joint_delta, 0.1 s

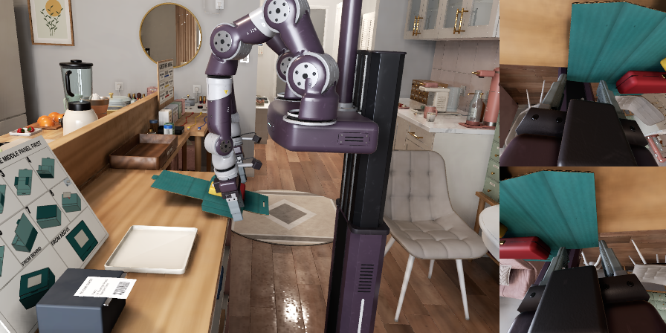R joints 29 42 53 95 19 9 -49, 222 -265 17, -25 20 -95, -3 -98 -20, 61. L joints -27 29 75 77 63 18 -39, 229 34 15, -26 -18 -95, -3 -98 19, 60. Torso joints 907. Base. Camera 216 1204 498, -1 -96 -28, -100 0 4

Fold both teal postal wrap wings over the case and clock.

R501493520481530516465499 L505490524479518513475499 B500500500
